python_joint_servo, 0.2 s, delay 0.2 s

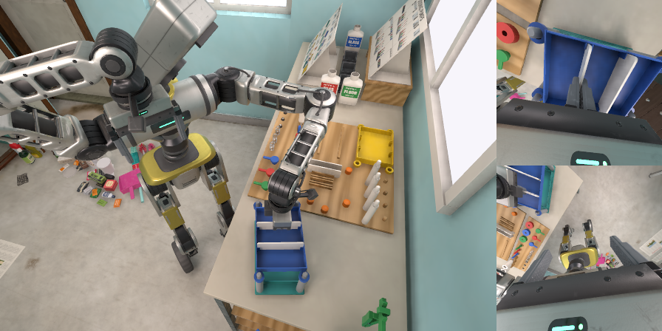R joints 156 25 -106 98 -30 98 -112, 281 -75 499, 0 0 -100, 0 -100 0, 110. L joints 91 38 -95 100 90 -86 119, 451 147 170, 0 0 -100, 85 -53 0, 3. Torso joints 464. Base. Camera 737 -102 929, -54 30 -78, 52 85 -4
right.servo_j([2.725, 0.445, -1.853, 1.710, -0.528, 1.719, -1.951])
right.gripper.move(0.110)
left.servo_j([1.584, 0.665, -1.651, 1.739, 1.567, -1.497, 2.084])
left.gripper.move(0.003)
torso.move(0.464)
base.move(0.000, 0.000, 0.000)

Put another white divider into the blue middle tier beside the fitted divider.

left.gripper.move(0.014)
